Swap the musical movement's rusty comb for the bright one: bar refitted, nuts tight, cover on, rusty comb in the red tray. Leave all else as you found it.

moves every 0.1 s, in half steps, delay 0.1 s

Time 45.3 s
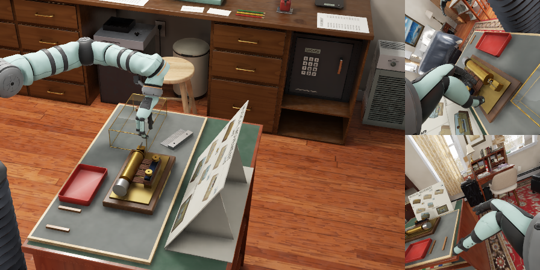C536 R368720457550541576581511442080t513490603i518589604m503590605e259736430 L466737583511599503539493592033t513483605i518438605m503438605e407695638

L530510416497524515500
L522516431498518511500
L513520451499512504500
L503516473499506502500
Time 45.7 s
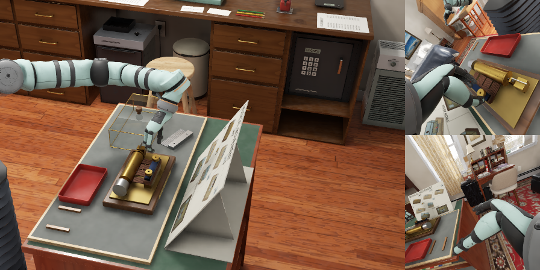C536 R368720457550541576581511442080t513490603i518589604m503590605e259736430 L472740568500600501553500584032t513483605i518438605m503438605e422704618

L498506489
hold
hold
L496504499
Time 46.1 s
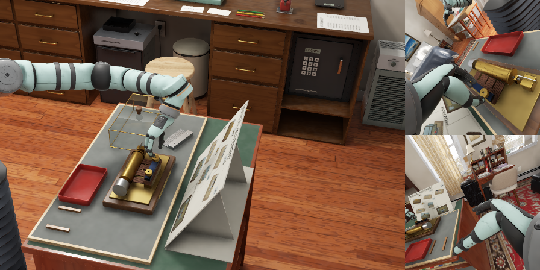C536 R368720457550541576581511442080t513490603i518589604m503590605e259736430 L473741566499600500555500584032t513483605i518438605m503438605e423705613

L494520498499500497500
L493536500
L494534501
L496524499
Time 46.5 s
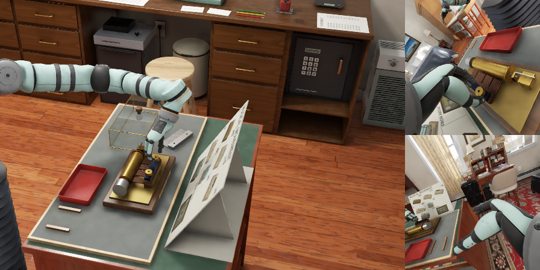C536 R368720457550541576581511442080t513490603i518589604m503590605e259736430 L473747566500600500555500584032t513483605i518438605m503438605e423708614

hold
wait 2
L496500499
hold
L494500501
